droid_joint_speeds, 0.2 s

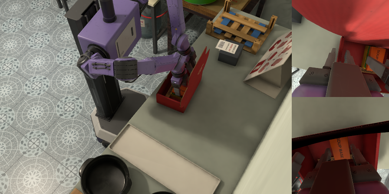R joints 125 15 49 108 -54 -62 94, 461 -40 65, 14 0 -99, -2 -100 0, 65. L joints 149 3 27 124 -73 -27 99, 471 104 78, 41 0 -91, -2 -100 0, 32. Torso joints 687. Base. Camera 778 -924 1387, -29 48 -83, 89 45 -6

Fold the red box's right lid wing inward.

[0.29, 0.41, 0.13, 0.29, 0.09, -0.16, -0.27, 0.31, -0.02, -0.02, 0.00, -0.01, -0.01, 0.01, 0.01, 0.66, 0.005, 0.000, 0.000, 0.00]
